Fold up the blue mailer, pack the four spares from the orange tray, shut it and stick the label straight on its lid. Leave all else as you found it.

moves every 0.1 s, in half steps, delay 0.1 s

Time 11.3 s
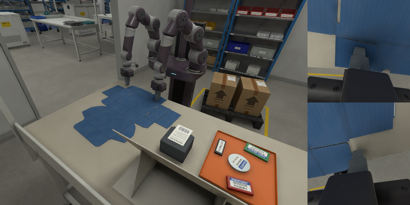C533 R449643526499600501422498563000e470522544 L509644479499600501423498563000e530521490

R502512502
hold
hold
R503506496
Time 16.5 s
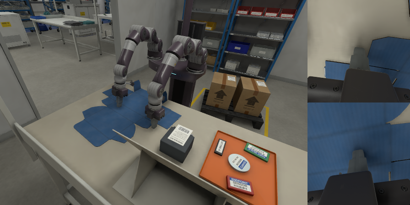C533 R445644456491599489422500562000e473545512 L502646412502600499422502562000e533547457

L493504507
L484504510
R500516502 L482504512
L486504510
L491498507502500502500
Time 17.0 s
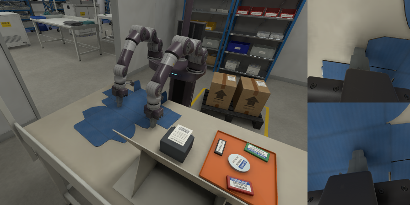C533 R445644456491599489422499562000e473545512 L500646413502600499422503562000e532547458

L493490507503500506500
L493480507504500515500
L491474509505500521500
L488470511507500525500
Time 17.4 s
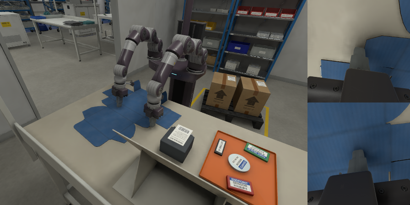C533 R445644456491599490422499562000e473545512 L500644413496600500422497562000e534544458

L486468512506498529500
L482466516506496533500
R502516502 L479466517508496533500
L477470521508498529500
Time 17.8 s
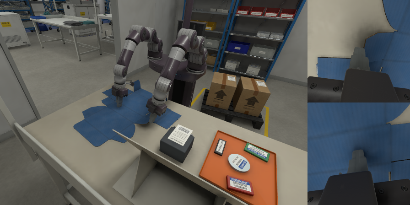C533 R445644456491599490422499562000e473545512 L498638415477597503423480561000e539538459

L472474524509498525500
L468480526509498519500
L466484528508500513500
L464492529
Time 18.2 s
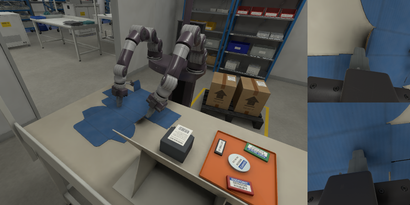C533 R445644456491599489422499562000e473545512 L492632420459591508428462558000e542534460

L461500531500500498500
L459504533495500493500
L455506536491500489500
L457512534493502481500
